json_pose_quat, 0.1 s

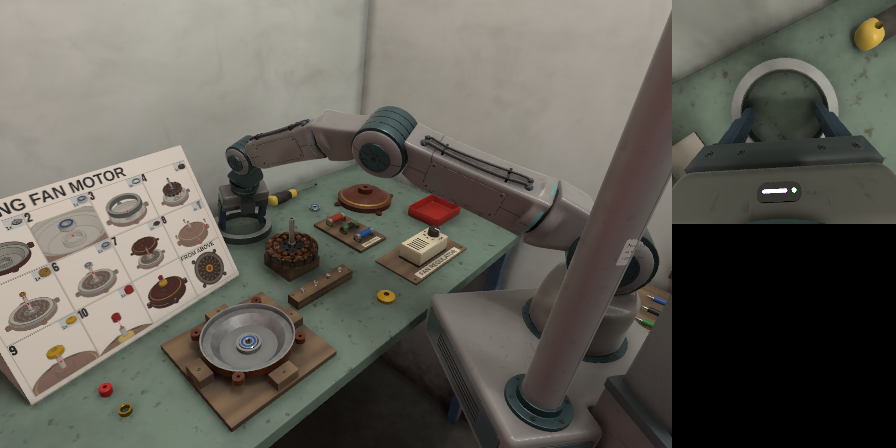R 564 577 24, 33 11 -94, 30 -95 0, 88. Camera -415 515 590, 85 -16 -51, -16 -99 5
{"arm": {"position": [0.564, 0.577, 0.024], "rotation": [0.028, -0.973, -0.148, -0.175], "gripper": 0.088}}

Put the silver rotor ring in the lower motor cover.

{"arm": {"position": [0.563, 0.577, 0.019]}}
